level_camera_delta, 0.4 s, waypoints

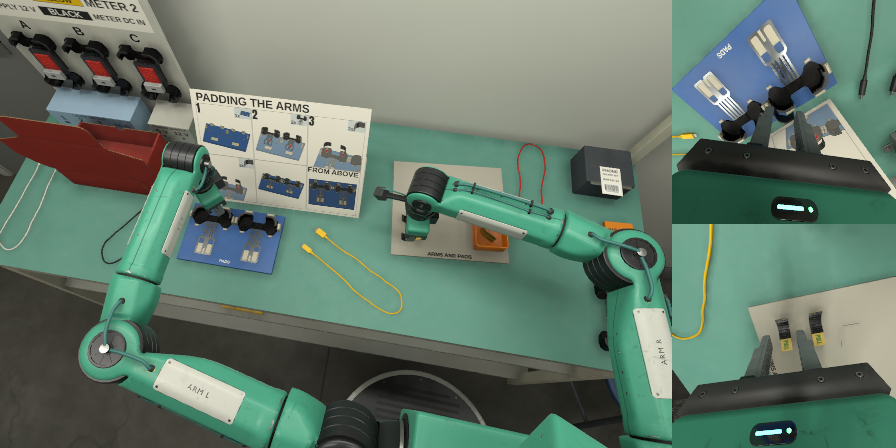R 174 935 383, -1 100 -1, 11 1 99, 34. L -309 903 437, 0 100 0, -58 0 82, 28. Base. Camera 996, -1 92 39, 100 1 0

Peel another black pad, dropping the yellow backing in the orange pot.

R502500500 L502500500500500500498 B500500500
